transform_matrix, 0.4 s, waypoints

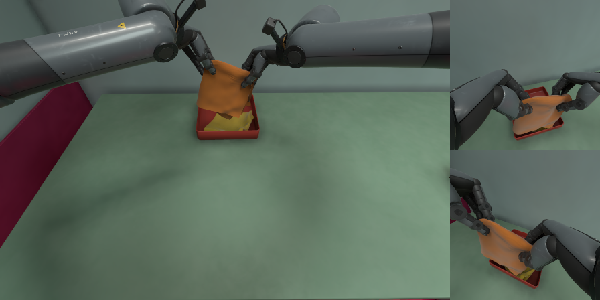R 662 -56 220, -11 51 -85, 99 12 -5, 1, tips 17 40 122, 24 57 124, 6 58 124, -13 52 121. L 663 36 267, 2 -52 -86, -99 -10 3, 0, tips 16 -34 124, 24 -51 125, 6 -50 126, -13 -48 121. Base. Head 0 49. Camera 129 0 537, 66 0 -75, 0 -100 0
right matrix: -0.071 0.992 -0.107 0.662 0.850 0.116 0.514 -0.056 0.522 -0.054 -0.851 0.220; gripper: 0.001; thumb: 0.017 0.040 0.122; index: 0.024 0.057 0.124; middle: 0.006 0.058 0.124; ring: -0.013 0.052 0.121
left matrix: 0.106 -0.994 0.025 0.663 -0.850 -0.103 -0.517 0.036 0.517 0.034 -0.856 0.267; gripper: 0.000; thumb: 0.016 -0.034 0.124; index: 0.024 -0.051 0.125; middle: 0.006 -0.050 0.126; ring: -0.013 -0.048 0.121
base: 0.000 0.000 0.000
head: -0.001 0.849

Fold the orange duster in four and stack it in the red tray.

right matrix: -0.086 0.993 -0.080 0.670 0.910 0.111 0.400 -0.057 0.406 -0.038 -0.913 0.229; gripper: 0.000; thumb: 0.018 0.051 0.118; index: 0.023 0.049 0.121; middle: 0.006 0.053 0.122
left matrix: 0.080 -0.996 0.046 0.672 -0.774 -0.092 -0.627 0.040 0.629 0.014 -0.778 0.263; thumb: 0.019 -0.057 0.117; index: 0.023 -0.037 0.120; middle: 0.006 -0.043 0.122
